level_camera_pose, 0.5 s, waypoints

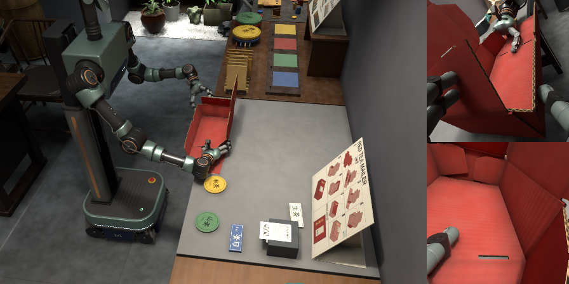R 12 1227 1360, 33 22 92, 92 -27 -27, 90, tips 0 -54 146, 12 53 146, -12 53 147. L -66 1161 1599, 32 26 -91, -73 68 -6, 91, tips 0 55 146, 12 -53 146, -12 -53 147. Base. Camera 2054, -1 67 75, 100 1 0
R503807590533522592592473473090t500500500i500500500m500500500 L484790650532526409427568494091t500500500i500500500m500500500 B500500500

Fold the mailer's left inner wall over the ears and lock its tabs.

R502812590535524590591468473097t500491499i500495501 L489798641506567426411538526089t500498500
